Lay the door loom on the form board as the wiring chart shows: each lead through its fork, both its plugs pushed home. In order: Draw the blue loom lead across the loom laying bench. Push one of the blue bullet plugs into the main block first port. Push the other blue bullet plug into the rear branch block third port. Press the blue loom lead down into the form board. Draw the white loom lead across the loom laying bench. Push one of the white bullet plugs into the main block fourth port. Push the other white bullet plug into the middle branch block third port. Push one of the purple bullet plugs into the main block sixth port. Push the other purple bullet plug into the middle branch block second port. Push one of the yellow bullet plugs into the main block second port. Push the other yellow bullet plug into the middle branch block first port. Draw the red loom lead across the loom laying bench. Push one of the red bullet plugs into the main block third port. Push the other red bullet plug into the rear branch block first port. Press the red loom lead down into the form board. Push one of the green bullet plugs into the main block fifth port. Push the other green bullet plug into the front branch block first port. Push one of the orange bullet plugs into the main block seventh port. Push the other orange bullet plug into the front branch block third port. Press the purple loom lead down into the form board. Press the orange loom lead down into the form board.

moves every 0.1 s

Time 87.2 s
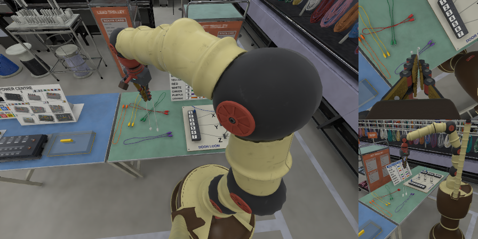C557 R461616364505599511591500458002e525527279 E487557

R501445498502470499500
R502455499502471499500
R502468499502475499500
R502478499502480500500
R502488499502486500500
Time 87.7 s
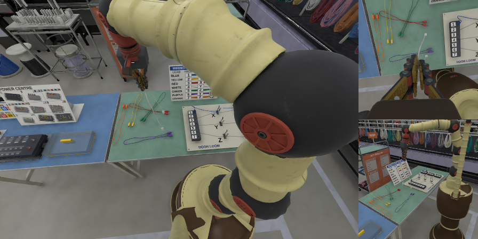C557 R461598364500599516600500501002e530524274 E487557

R502494499501491500500
hold
R501499500500499500500
hold
R502498499
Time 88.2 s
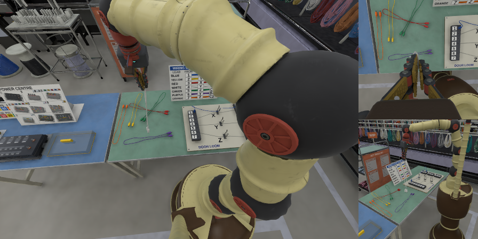C557 R461598364499599517600500506002e531524273 E487557

hold
hold
R502498498
R503498498
hold
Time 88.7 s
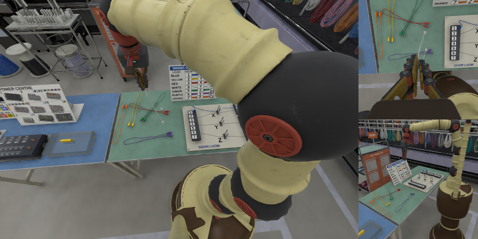C557 R462598364499599517600500506002e531524273 E487557

hold
hold
hold
hold
hold
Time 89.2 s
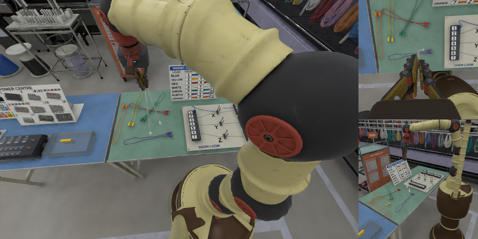C557 R462598364499599517600500506002e531524273 E487557

hold
hold
hold
hold
hold
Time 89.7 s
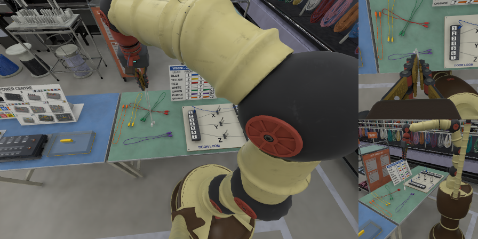C557 R462598364499599517600500506002e531524273 E487557

hold
hold
hold
hold
R507502502500499500500
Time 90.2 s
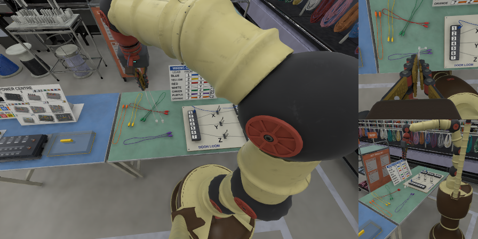C557 R462598364499599517600500506002e531524273 E487557

R514507507500498500500
R524514513500497501500
R531519518501497501500
R534522520501496500500
R534524521501496499500
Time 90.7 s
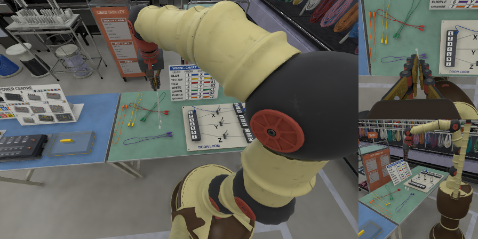C557 R475607372497599517599501512002e533524273 E487557

R532527521501496499500
R529530522501496499500
R527532521501495500500
R524536520501495500500
R520539518501496500500
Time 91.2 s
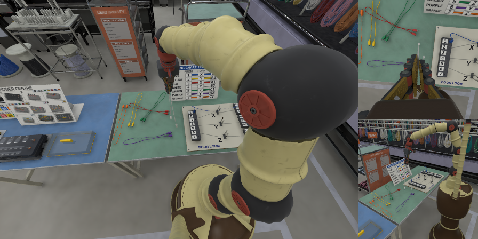C557 R488625383496599517598501520002e533526279 E487557

R512542513501497499500
R495540504
R477536495501499500500
R460527489
R451522486
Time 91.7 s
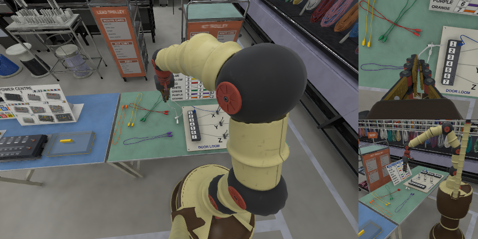C557 R479643383497598517597499522002e528530287 E487557

R446519485
R446521485
R447526485
R448532485
R449537486
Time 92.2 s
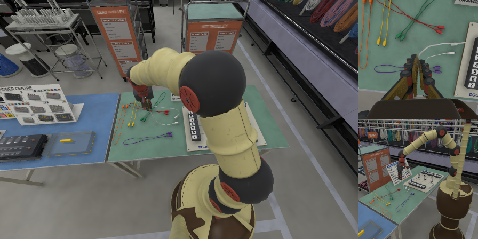C557 R451657377497598517597499522002e514536294 E487557

R450540486
R451544487
R453546487
R455547487
R456547487
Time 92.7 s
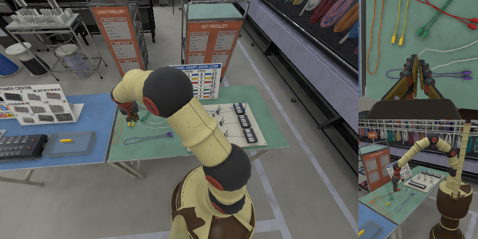C557 R427681371497598517597499522002e495548302 E487557

R459547488
R462546489
R467544491
R472540492
R481530494
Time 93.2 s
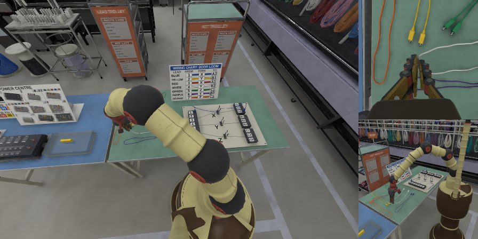C557 R410704367497598517597499523002e478565307 E487557

R489518496
R496506498
hold
R501498499
hold
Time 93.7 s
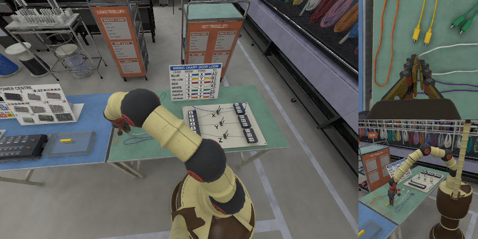C557 R408708366496598517597500523002e475569308 E487557

hold
hold
R500498500
R500498500
hold
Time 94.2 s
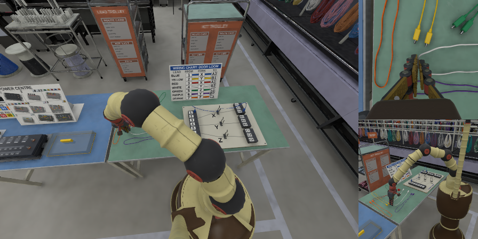C557 R407708367496598517597500523002e475569308 E487557

hold
R501498499500500500528
hold
hold
hold
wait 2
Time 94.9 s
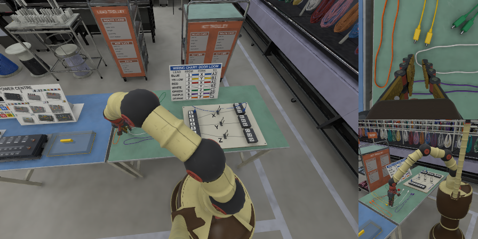C557 R407708367496598517597500523021e475570308 E487557

hold
hold
R501493500
R501486500
R504475500500502500500
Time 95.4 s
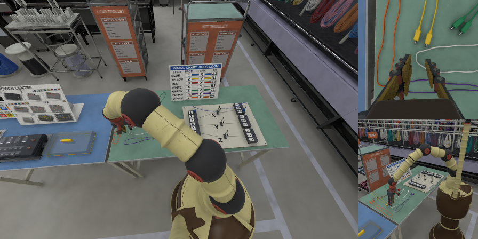C557 R408705367496598517597500523030e476568308 E487557

R511465500501506500500
R522463503503515501489
R538469506505527501500
R551480508506536499500
R557486510506540498500
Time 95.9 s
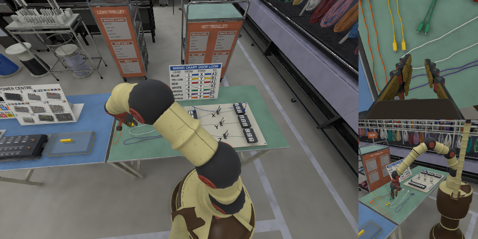C557 R424691370504597524598501481026e485557303 E487557

R559490510507542497500
R563493510507543496500
R565496510506543495500
R566499510505542494500
R564502510504539493500
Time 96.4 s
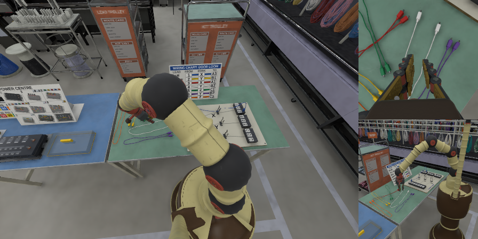C557 R455689375529593522560500420019e493554305 E487557

R561506509504536493500
R557509508503533493500
R554510507502530494500
R545509506501524495500
R532508504500517496500
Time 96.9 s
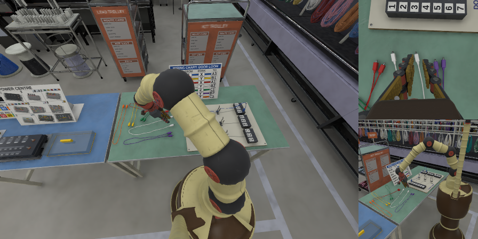C557 R481694378545589505513500401019e498558314 E487557

R518504501500510497500
Re496501510
R503499499
hold
hold
hold
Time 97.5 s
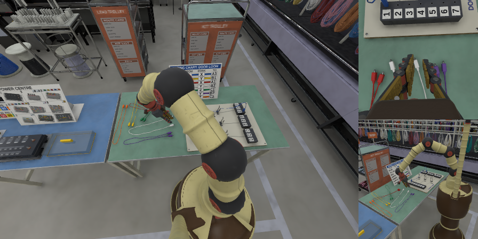C557 R484695378547588503507499400019e498559317 E487557

R501502499501498499500
R500508499501495498500
R500515499501491497500
R499519500501489496500
R500521500501488495500
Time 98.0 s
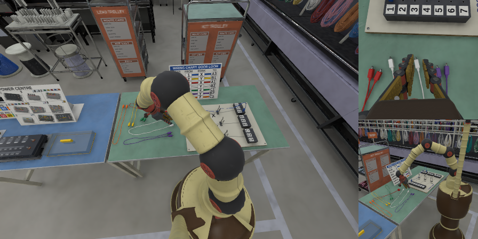C557 R484701378550586509517500402019e494563318 E487557

R500519501502488496500
R500514500502491497500
R501508499501494498500
R501503500
hold
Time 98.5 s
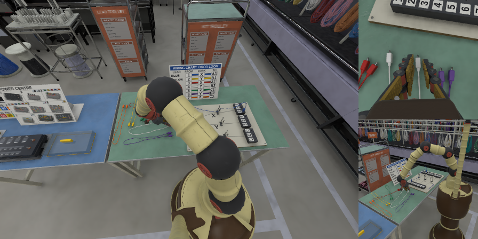C557 R484708379553583517531500405019e491568318 E487557

hold
hold
R501503499
R502507499
R502511499
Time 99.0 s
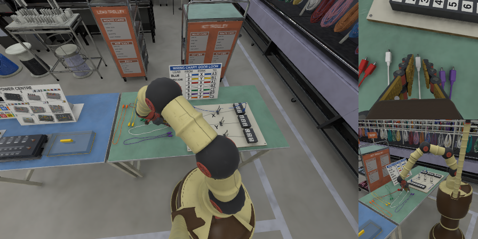C557 R484710379553583517531500405019e490569319 E487557

R502511500
R502509499
R501504499
hold
hold
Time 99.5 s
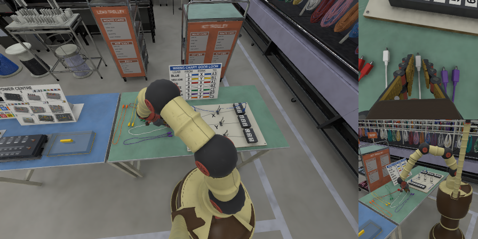C557 R483713379553583517530500405019e489571320 E487557

R501500499500500500480
hold
R500500499
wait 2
R501500498
hold
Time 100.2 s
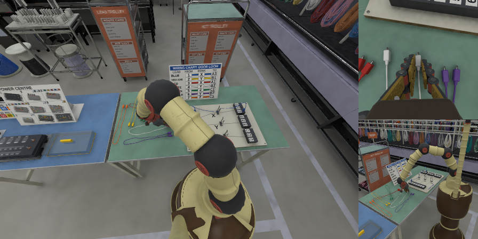C557 R483713379553583517530500405012e489572320 E487557

hold
hold
hold
hold
hold
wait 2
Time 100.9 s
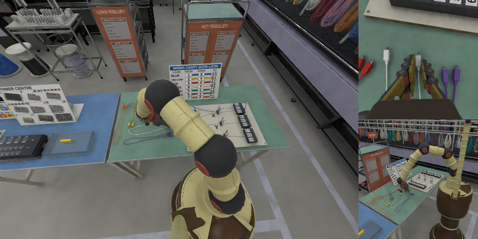C557 R483713379553583517530500405011e489572320 E487557

R502492498
R502482498
R501467499
R503456499499500501500
R508450499497502507500
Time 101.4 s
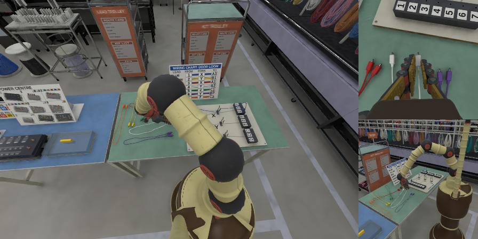C557 R484700379552584517531500405011e493564316 E487557

R515450499495504514500
R522456499493506521500
R526463499492507525500
R527469499492507528500
R526474499492507530500
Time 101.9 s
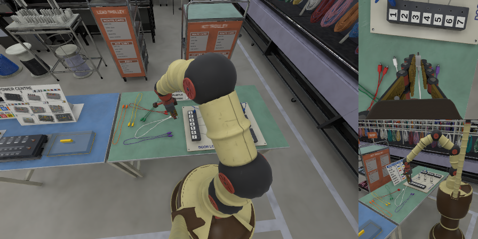C557 R494681378515599503521500402011e517544307 E487557

R525480499493508532500
R524483500494508533500
R525486500495508534500
R526489500496508535500
R530493501497508534500e539509516
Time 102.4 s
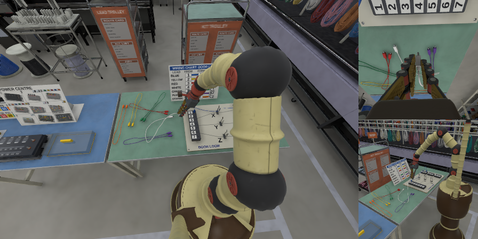C557 R506674378457590497507500400011e538539303 E487557

R536496501498508532500e540515523
R544503501499507528500
R550510500500506524500
R552517499500505521500
R549522499500504518500
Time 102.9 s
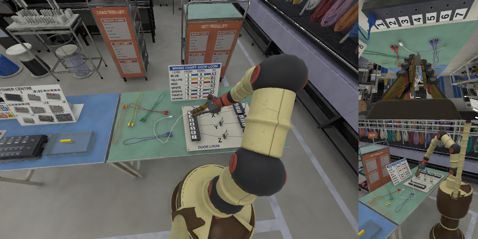C557 R528679378422563503496500400011e560550314 E487557

R539530498500503513500
R528534499500502509500
R514535498
R504530498501501501500
R499520498
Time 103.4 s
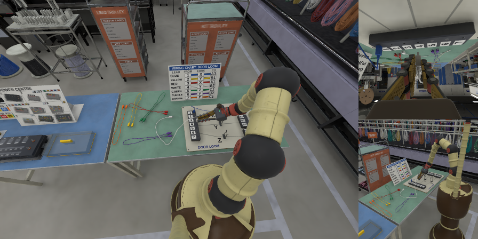C557 R538695377415553505494500400011e574566325 E487557

R499511498
hold
R500500499
hold
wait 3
R499499498
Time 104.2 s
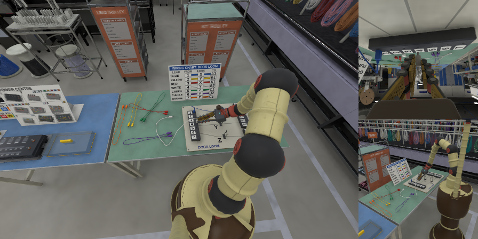C557 R538697378416554506493500400011e575568327 E487557

R498499498
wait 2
R499498499
hold
R500501499
R500505500
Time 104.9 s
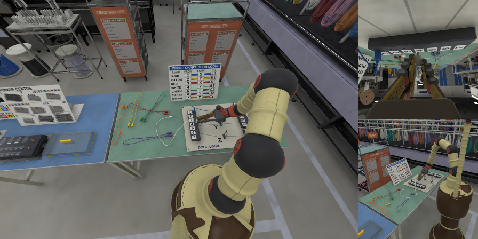C557 R538697378416554506493500400011e575568327 E487557

R499508500
R498507500
R497505498
R498504498
hold
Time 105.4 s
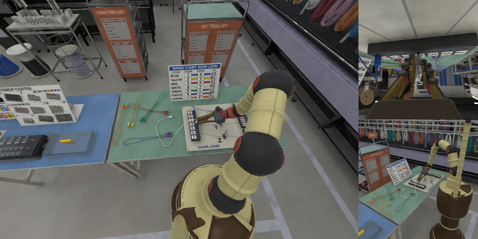C557 R538701378416553506493500400011e575571329 E487557

R499502499
hold
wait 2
R498501499
R498503498
R497505498
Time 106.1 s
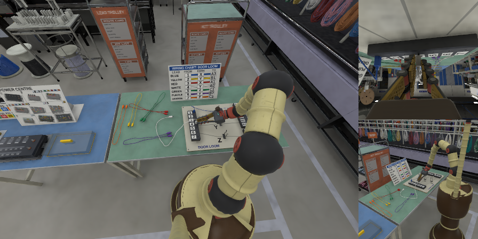C557 R537702378415553506493500400011e576572330 E487557

R497507499
R496508499
R496510499
R496509499
R496511499
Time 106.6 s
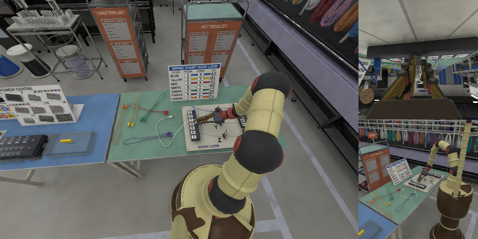C557 R537703379415552506494501400011e576574332 E487557

R499499500500500499500
R498498499
hold
R499499499
hold
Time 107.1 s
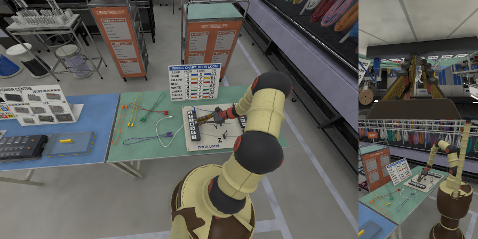C557 R537703378415553505494500400011e576573331 E487557

hold
R498499499500501499500
hold
R498500499
hold
hold
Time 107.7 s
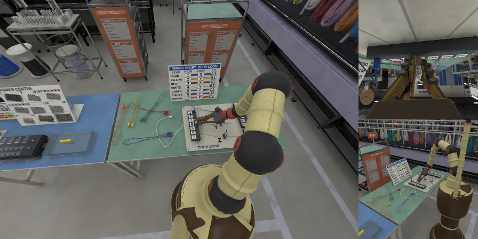C557 R537703378415553506493500400011e576573330 E487557

R499498499
hold
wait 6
R499498499500500500510
R499498499500500500507
hold
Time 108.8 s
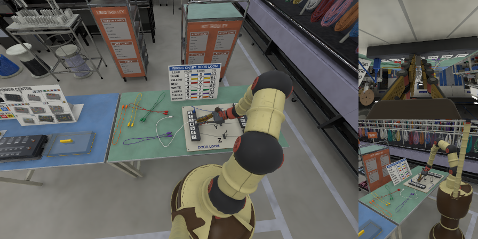C557 R537703378416553506493500400011e576573330 E487557

hold
hold
R500499498
R501498498
R506496498
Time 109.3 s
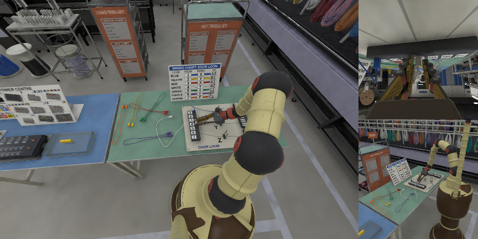C557 R538703377416553506493500400019e576573330 E487557

R512490499
R515479499500500499500
R511466500499500497500
R499456501499499492500
R485453503499498488500
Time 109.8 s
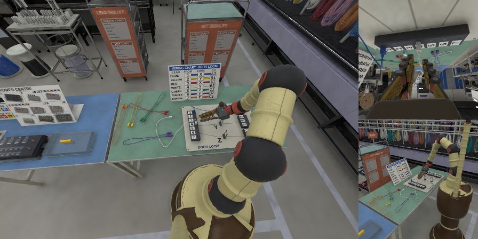C557 R541689378420559505493500400019e573563323 E487557

R475455506500497483500
R469462508499496479500
R466471510499496477500
R463480511499496475500
R462487511500496475500
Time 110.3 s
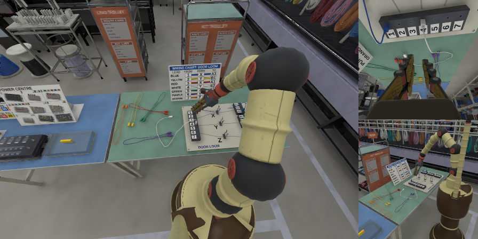C557 R526674384449586499500499400019e552543309 E487557

R461490512501496475500
R461494512501497475500
R461497512502497474500
R461504512502497474500
R462511511502497474500
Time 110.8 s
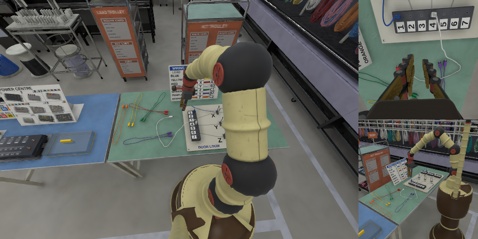C557 R506673391493600499506499400019e533540309 E487557

R463519511503497474500
R465524511503496475500
R468528509503497477500
R472531508503497479500
R476533507503497481500
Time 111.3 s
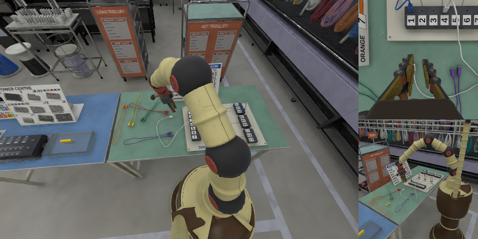C557 R489687396534594503512499401019e509554321 E487557

R479533506503498483500
R481532505503498485500
R484529504502498487500
R489523503502499491500
R494514502502499495500
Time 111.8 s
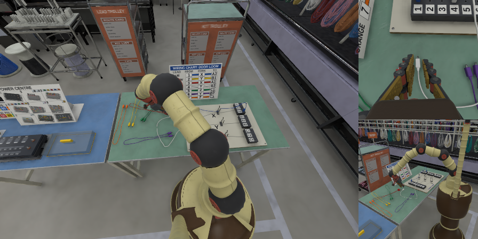C557 R481702399555583507514500401019e492574329 E487557

R499505500501499498500
hold
hold
hold
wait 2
R503498500
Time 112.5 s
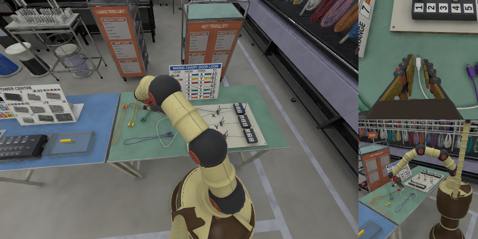C557 R480703400556583508515500401019e490576330 E487557

hold
hold
hold
R503503499
R504509499500501500500
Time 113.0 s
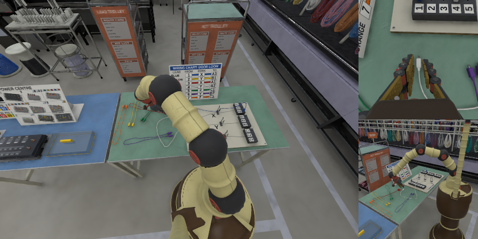C557 R481703400556583508515500401019e490576331 E487557

R504516499
R503520500
R503519499
R502514499
R501507499
